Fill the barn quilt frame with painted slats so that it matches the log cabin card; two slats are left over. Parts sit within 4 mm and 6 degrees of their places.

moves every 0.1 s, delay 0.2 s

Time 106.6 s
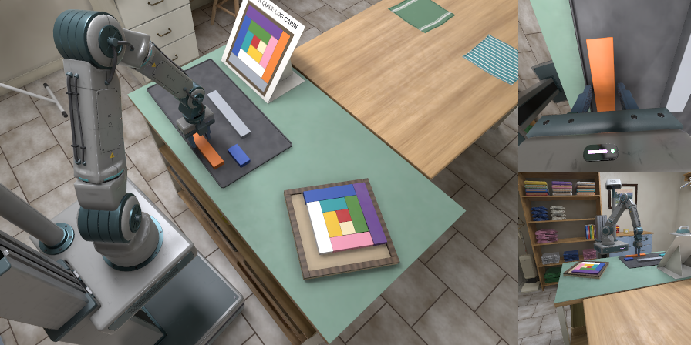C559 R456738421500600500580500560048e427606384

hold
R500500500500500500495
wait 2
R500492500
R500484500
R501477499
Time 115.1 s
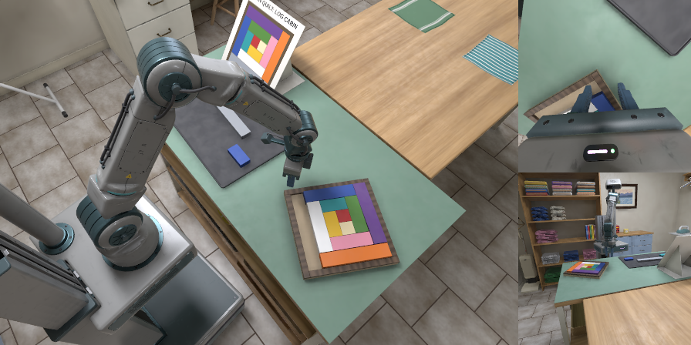C559 R527723381500600500532500595048e464606365

R467500547500512501500
R467501546500512500500e476502524
R467502547500511500500
R467502547500511500500
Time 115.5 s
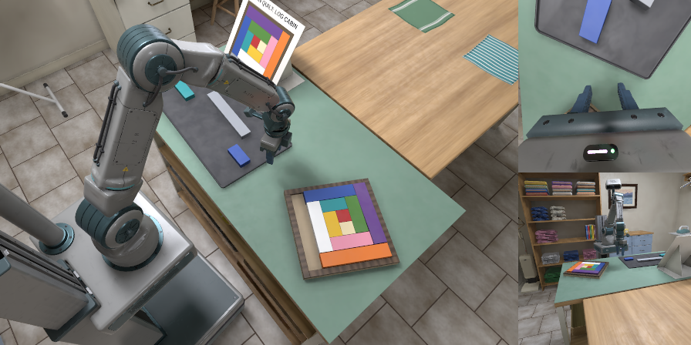C559 R514723401500600500547500588048e454606374

R467503547500511500500
R467503546501512500500
R467503546501512500500
R468503546500511500500
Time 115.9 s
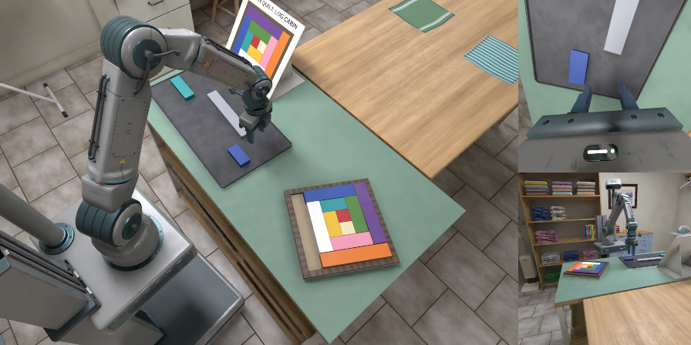C559 R500724420500600500561500579048e445609383

R468504546500511500500
R467504546500512500500
R467504545501511500500
R467504545501510500500
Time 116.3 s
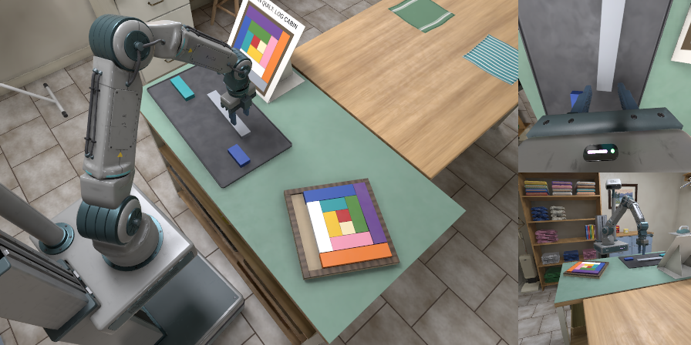C559 R487726440500600500574500568048e436614392

R469506544500509500500
R476510534500506500500
R484513522
R493509510501501501500
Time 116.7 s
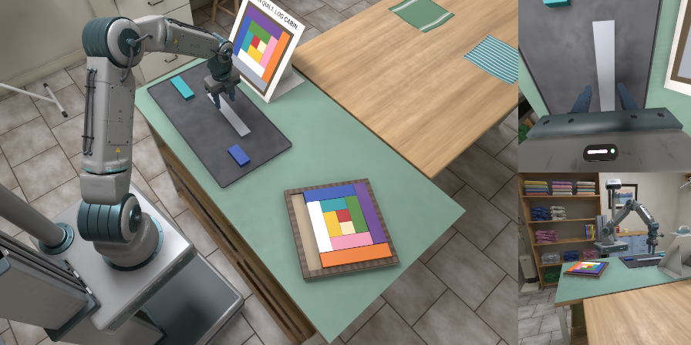C559 R474728457500600499582500558048e429621400

R498504503
hold
hold
R503507501500500499500
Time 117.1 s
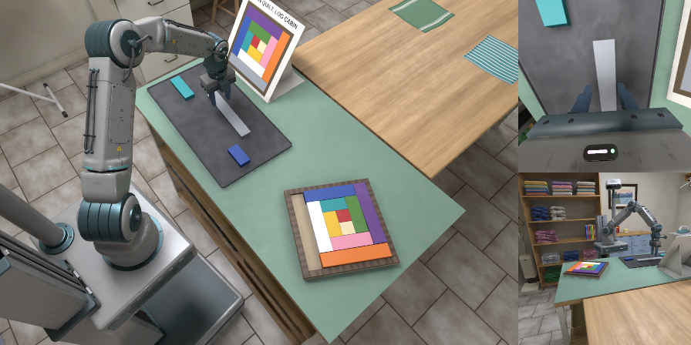C559 R472731460500600500582500557048e428623402

R505514501
R504517501
R502514500
R501509500
